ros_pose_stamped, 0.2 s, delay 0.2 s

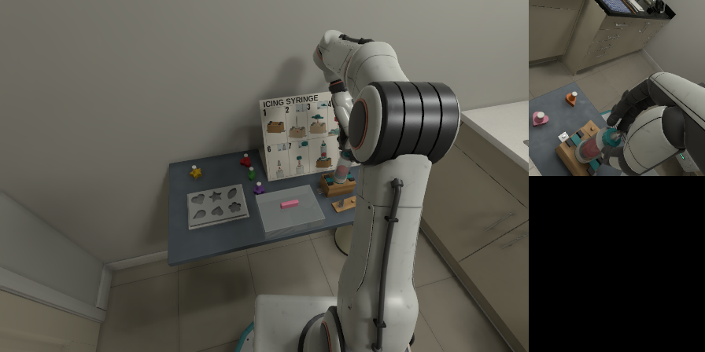R 578 -96 199, 0 1 -100, -80 -60 -1, 33, tips 21 39 177, 34 93 178, 9 93 178, -14 57 94, -30 55 84. Base. Head 2 50. Camera 20 159 719, 65 2 -76, 3 -100 0
pose: {position: {x: 0.5783, y: -0.0961, z: 0.1990}, orientation: {x: -0.895, y: 0.445, z: 0.000, w: 0.004}}
gripper: {position: 0.0333}
thumb: {thumb_x: 0.0210, thumb_y: 0.0387, thumb_z: 0.1771}
index: {index_x: 0.0339, index_y: 0.0931, index_z: 0.1777}
middle: {middle_x: 0.0086, middle_y: 0.0934, middle_z: 0.1779}
ring: {ring_x: -0.0139, ring_y: 0.0574, ring_z: 0.0936}
little: {little_x: -0.0301, little_y: 0.0555, little_z: 0.0842}
base: {forward: 0.0000, left: 0.0000, turn_left: 0.000}
head: {pan: 0.029, tilt: 0.864}

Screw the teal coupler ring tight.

pose: {position: {x: 0.5782, y: -0.0968, z: 0.2003}, orientation: {x: -0.999, y: 0.042, z: -0.001, w: -0.001}}
gripper: {position: 0.0326}
thumb: {thumb_x: 0.0211, thumb_y: 0.0395, thumb_z: 0.1762}
index: {index_x: 0.0339, index_y: 0.0932, index_z: 0.1776}
middle: {middle_x: 0.0086, middle_y: 0.0933, middle_z: 0.1780}
ring: {ring_x: -0.0140, ring_y: 0.0574, ring_z: 0.0938}
little: {little_x: -0.0297, little_y: 0.0555, little_z: 0.0841}
